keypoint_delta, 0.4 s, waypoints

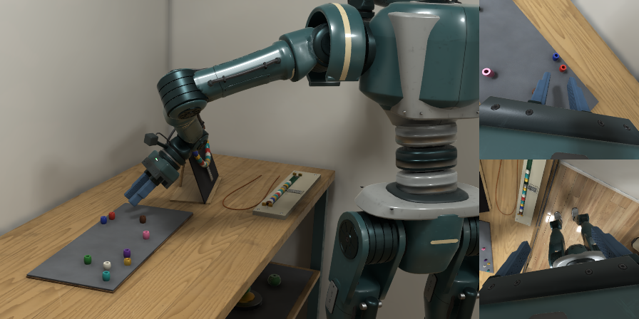R 299 240 1621, 0 100 0, 97 0 24, 110. L -240 539 1475, -67 69 -27, -40 -4 91, 31. Base. Camera 601, 1 28 96, 100 -4 0

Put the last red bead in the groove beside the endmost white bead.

R500500500 L476523499481476497473470494 B500500500
